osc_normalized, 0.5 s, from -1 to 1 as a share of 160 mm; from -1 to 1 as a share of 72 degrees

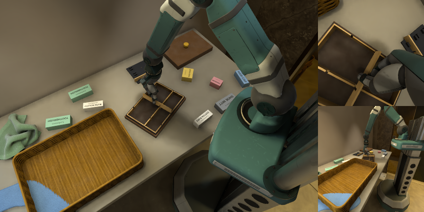R 444 5 871, -61 13 -78, 77 -17 -62, 0, tips 36 50 119, 20 46 120, 5 40 64. Base. Camera 125 486 1704, 30 -46 -84, -84 -55 0

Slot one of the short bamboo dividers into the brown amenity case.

[0.004, -0.008, -0.024, 0.000, 0.000, 0.000, 1.00, 0.000, 0.000, 0.000, 0.000, 0.000, 0.000, 0.000, 0.000, 0.000, 0.000, 0.000, 0.000]
